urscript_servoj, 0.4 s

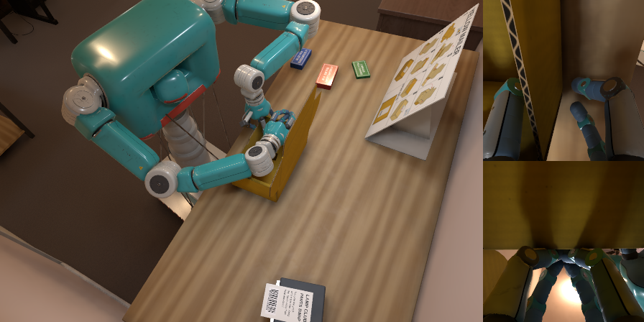R joints 59 8 -38 67 111 -60 -114, 466 146 103, -25 95 -18, -71 -5 70, 6, tips 0 -9 123, 6 0 122, 0 10 124, -9 0 123. L joints 82 43 -75 121 -104 89 -28, 384 111 24, 14 3 -99, -53 -84 -10, 28, tips 0 21 123, 21 0 122, 0 -21 123, -20 0 123. Torso joints 326. Base. Camera 890 -416 939, -43 34 -83, 75 66 -12
servoj([1.0378, 0.1463, -0.6627, 1.1677, 1.9434, -1.0501, -1.9817]) # right
rq_move(244) # right
set_thumb([0.000, -0.009, 0.123]) # right
set_index([0.006, 0.000, 0.122]) # right
set_middle([0.000, 0.010, 0.124]) # right
set_ring([-0.009, 0.000, 0.123]) # right
servoj([1.4308, 0.7569, -1.3091, 2.1121, -1.8114, 1.5515, -0.4889]) # left
rq_move(198) # left
set_thumb([0.000, 0.021, 0.123]) # left
set_index([0.021, 0.000, 0.122]) # left
set_middle([0.000, -0.021, 0.123]) # left
set_ring([-0.020, 0.000, 0.123]) # left
set_torso([0.326])
set_base([0.000, 0.000, 0.0000])

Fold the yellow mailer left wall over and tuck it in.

servoj([1.0165, 0.1275, -0.6674, 1.1190, 1.9340, -1.0556, -2.0411]) # right
rq_move(243) # right
set_index([0.045, 0.000, 0.129]) # right
set_middle([0.000, 0.009, 0.123]) # right
servoj([1.4212, 0.7579, -1.3152, 2.1048, -1.8216, 1.5420, -0.4989]) # left
rq_move(190) # left
set_thumb([0.000, 0.022, 0.123]) # left
set_index([0.023, 0.000, 0.123]) # left
set_middle([0.000, -0.024, 0.123]) # left
set_ring([-0.023, 0.000, 0.123]) # left
set_torso([0.324])
set_base([0.000, 0.000, -0.0002])
